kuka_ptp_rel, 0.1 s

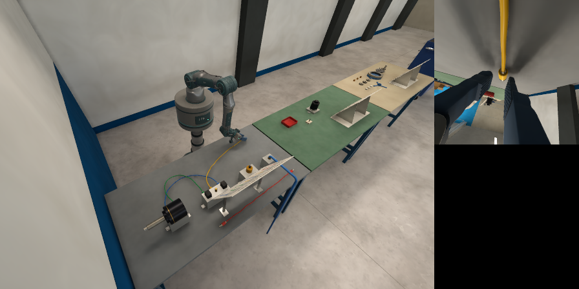R joints -8 67 116 -81 -51 -6, 429 247 31, -2 77 -64, -100 -4 -1, 28. Torso joints 369. Base. Camera 1365 -582 1196, -59 36 -72, 50 86 2

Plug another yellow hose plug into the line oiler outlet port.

PTP_REL {A1 0.06, A2 0.43, A3 -0.37, A4 -0.01, A5 -0.01, A6 -0.07}
